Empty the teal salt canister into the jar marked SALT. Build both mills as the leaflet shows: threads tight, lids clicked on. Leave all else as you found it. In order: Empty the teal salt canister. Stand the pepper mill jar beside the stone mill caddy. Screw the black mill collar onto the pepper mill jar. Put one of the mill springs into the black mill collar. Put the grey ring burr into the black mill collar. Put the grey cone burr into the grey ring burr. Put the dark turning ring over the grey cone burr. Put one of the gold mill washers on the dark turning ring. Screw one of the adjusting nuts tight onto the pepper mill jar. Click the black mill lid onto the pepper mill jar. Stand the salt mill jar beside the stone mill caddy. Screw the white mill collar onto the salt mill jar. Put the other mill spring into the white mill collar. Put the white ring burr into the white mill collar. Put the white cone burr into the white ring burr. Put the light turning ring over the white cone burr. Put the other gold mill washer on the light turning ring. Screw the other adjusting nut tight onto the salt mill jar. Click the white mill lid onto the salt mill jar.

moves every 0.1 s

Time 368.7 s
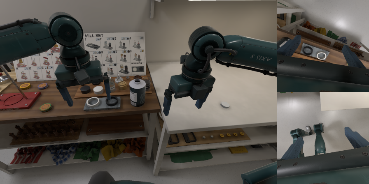C540 R540580322500600499597500525110e613536305 L463572326501600500403501474110e403529284

hold
L499507505504508502500
L497517514509520506500
L496527524515533511500
L498532532520543516500
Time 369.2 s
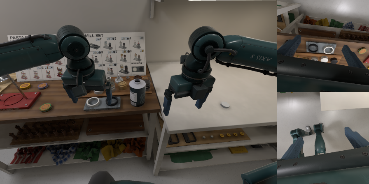C540 R540580322500600499597500525110e613536305 L462580334492598517401491507110e403531284

L501532534521548520500e505505504
L505529534521549523500
L509524533520548526500
L513521530519547529500
L516516527518545533500e517498510
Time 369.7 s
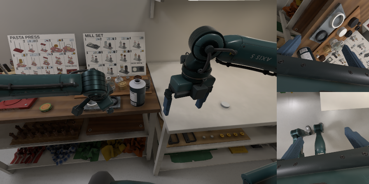C540 R540580322500600499597500525110e613536305 L466593351484578560451441564110e407534287

L519513524518543536500e521494511
L522510521518541538500e525494512
L524509517518538540500e531494513
L526506513519535542500e538494514
L529505510520532544500e538502513
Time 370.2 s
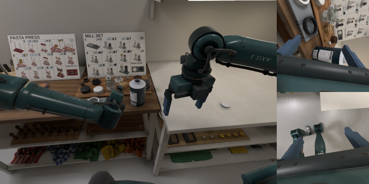C540 R540580322500600499597500525110e613536305 L476598360490547588538420547110e422531294

L532503505521529546500e527518510
L534503501521526547500e517534507
Re500499500 L535502496522522546500e511540504
L534502493522519543500e509541501
L529502492519514535500e506533499
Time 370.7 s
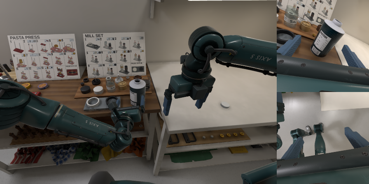C540 R540580322500600499597500525110e613535305 L495600359511507599598481491110e431547297

L520501494514509525500e503524498
L512500496508505514500e503512499
hold
L501500500501501501500
hold
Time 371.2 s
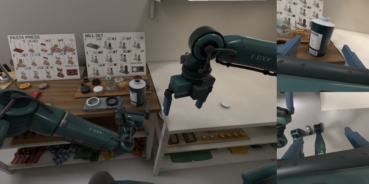C540 R540580322500600499597500525110e613535305 L499600358516500599599500484110e433553297

hold
L501504506e498509498
L501511516e498520496
L502518527e501528494
L502521535500499500500e509528495
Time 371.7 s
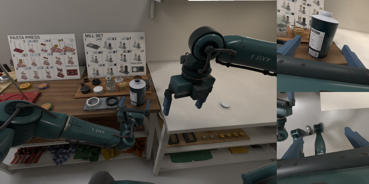C540 R540580322500600499597500525110e613535305 L500605366516500599599500484110e433560295

L504518538
L506511538
L506504534
L505502528e514512497
L504501520
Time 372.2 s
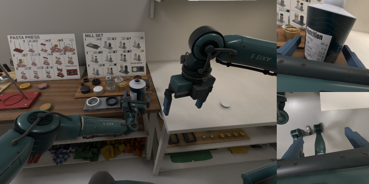C540 R540580322500600499597500525110e613535305 L502609382515500599599500485110e441568294

L502501513
L502500507
hold
hold
L500500500500500500460
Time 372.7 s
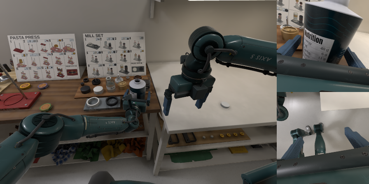C540 R540580322500600499597500525110e613535305 L502610386515500599599500485110e444569294

L500500500500500500460
L500500500500500500460
L500500499500500500460
L500500500500500500460
L500500500500500500460
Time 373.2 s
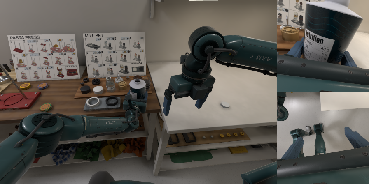C540 R540580322500600499597500525110e613535305 L502610386515500599599500485079e444569294

L500500500500500500490
L500500500500500500490
L500500500500500500490
hold
hold
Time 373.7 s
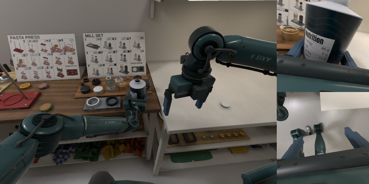C540 R540580322500600499597500525110e613535305 L502610386515500599599500485079e444569294

hold
hold
L500488500
L498475500500500498500
L492463499499499493500
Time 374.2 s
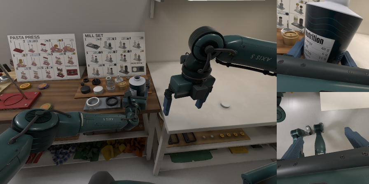C540 R540580322500600499597500525110e613535305 L502603386515500599599498485079e441566294

L485459497498498486500
L476462495498498477500
L469468494497497470500e462492494
L465474494496497467500e463497491
L465475493496497467500e464500488
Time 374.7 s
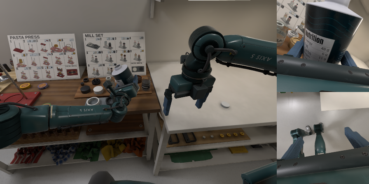C540 R540580322500600499597500525110e613535305 L488586383510500599587452491079e424560293

L467479493497497469500e467504486
L472482494497497473500e473504487
L481487496498498481500e483503491
L488492498499499488500
L494497499
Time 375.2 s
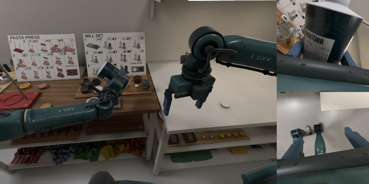C540 R540580322500600499597500525110e613535305 L476579380507500600564424496079e411561287

hold
L500499500500499500500
hold
hold
hold
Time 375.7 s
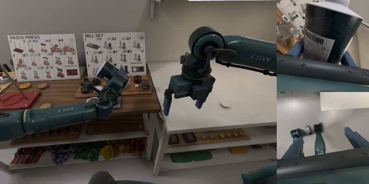C540 R540580322500600499597500525110e613535305 L476579380506500600564423496079e411562287

hold
hold
hold
hold
L504499513499500487500
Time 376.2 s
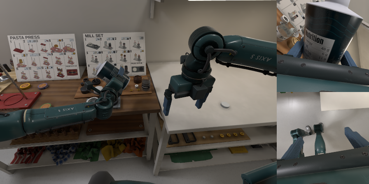C540 R540580322500600499597500525110e613535305 L476579380506500600564423496079e411562287

L507499527498500473500
L510498538497500463500
L511498543497500458500e534516508
L511497544497500457500
L511497541497500459500
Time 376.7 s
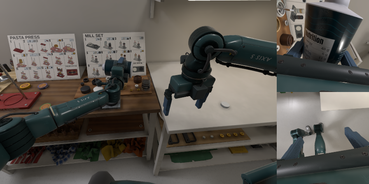C540 R540580322500600499597500525110e613535305 L481578399506500600507400499079e426569290

L507499530497500466500
L503499518497500473500
L495500509497500471500
L490499504498500466500
L488500501498500469500
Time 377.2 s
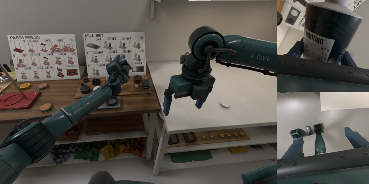C540 R540580322500600499597500525110e613535305 L481578408506501600450413504079e436575291

L488499500498500474500e495508495
L487499501498500476500e495506496
L486500501498500476500e496508495
L485499501498500476500e496509494
L484498501499500477500e496508495
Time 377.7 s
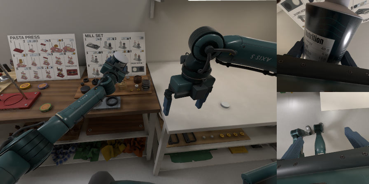C540 R540580322500600499597500525110e613535305 L473578409507501600415448506079e434579288

L484498501499500478500
L485497502499500479500
L485497501498500480500
L485498501498500481500
L484499501498500481500
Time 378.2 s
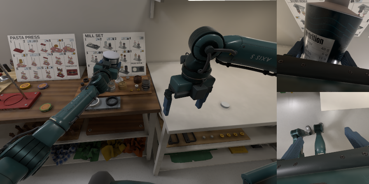C540 R540580322500600499597500525110e613536305 L465577409507501600402483507079e432582286

L484499501499500481500
L484499501499499481500
L485500501499499480500
L485500501498500480500
L485501502498500481500
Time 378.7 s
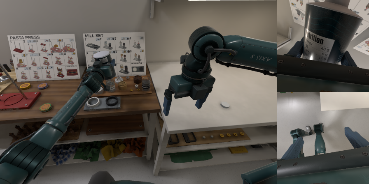C540 R540580322500600499597500525110e613535305 L457577410507501600401515507079e432585284

L484501502499500481500
L486503501499500480500
L485504501498500480500
L485505501498500481500
L489504501499500486500
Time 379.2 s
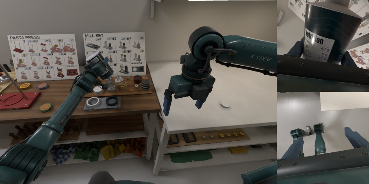C540 R540580322500600499597500525110e613535305 L450578410507501600413548506079e431586282

L496502500500500493500
L507497499501500508500
L516495499502500521500
L521494498502500528500e499494504
L522495498502500529500e498493505
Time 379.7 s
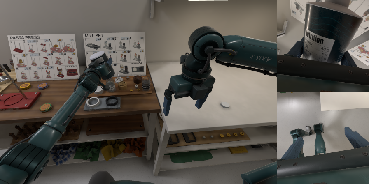C540 R540580322500600499597500525110e613536305 L454577410507500600405532507079e431586283

L521497498502500528500e500494505
L523499498502500528500e503494505
L523499498502500528500e503493505
L523501498502500528500e503492506
L522503499502500528500
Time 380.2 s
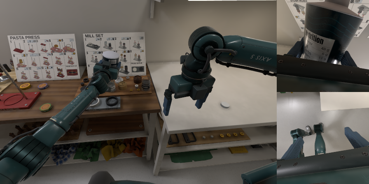C540 R540580322500600499597500525110e613535305 L465577409507501600402481507079e432583285

L522503499502501529500
L525503498503501535500
L526502498503500540500
L524501498503500538500
L516501499502500529500
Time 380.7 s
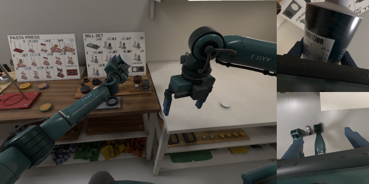C540 R540580322500600499597500525110e613535305 L478578408507500600433426505079e435577289

L503501500500500506500
L491500501498500482500e496505497
L480499501497500466500e493511493
L475498502497500461500e493513491
L476497502498500466500e494512492
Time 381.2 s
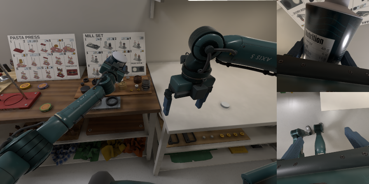C540 R540580322500600499597500525110e613535305 L473577409507501600414449506079e434579288

L480497501499500473500e496509494
L482498501498499477500
L482498501498499477500
L482499502498500478500
L482500502499500478500
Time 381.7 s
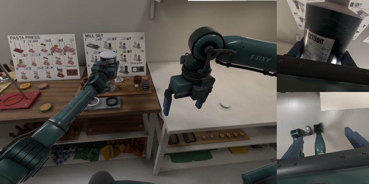C540 R540580322500600499597500525110e613536305 L462577410507501600400495507079e432583285

L482499501499500478500
L483501501498500478500
L482501501498500478500
L483502501498500478500
L483504501498500478500
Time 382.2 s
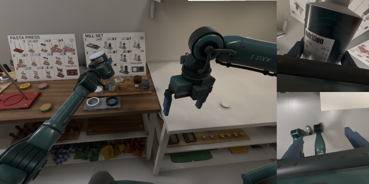C540 R540580322500600499597500525110e613536305 L453577410507501600407535506079e431586283

L484505502498500478500
L485506502499500479500
L488504501499500483500
L493503500499499490500
hold
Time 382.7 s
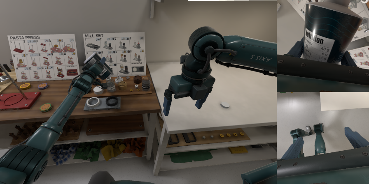C540 R540580322500600499597500525110e613536305 L447580411507501600420560505079e431587282

hold
hold
hold
L509497499501501511500
L517493499502501523500
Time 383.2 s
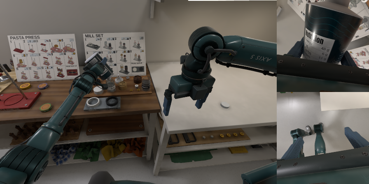C540 R540580322500600499597500525110e613536305 L448580410507501600417556505079e431587282

L522492498502500530500e498494504
L523494498502500531500e499494505
L523496498503500530500e501494505
L524498498503501529500
L524499498502500530500
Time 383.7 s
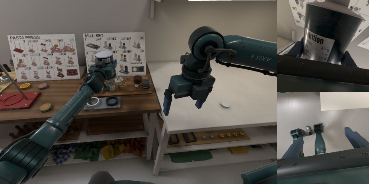C540 R540580322500600499597500525110e613535305 L461577409507500600400499507079e431584284

L524501498502500530500
L523502499502500529500
L521503499502500528500
L523503498502500532500
L526502498503501537500
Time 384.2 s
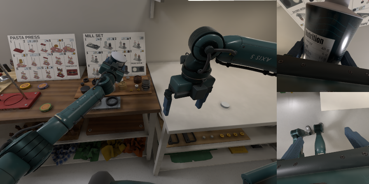C540 R540580322500600499597500525110e613535305 L473578409507501600416446506079e434580287

L526502498503501543500
L523502497504500545500e504482511
L520506493504500545500e500485507
L518510489505501545500e498490504
L516514485505501546500e496493502
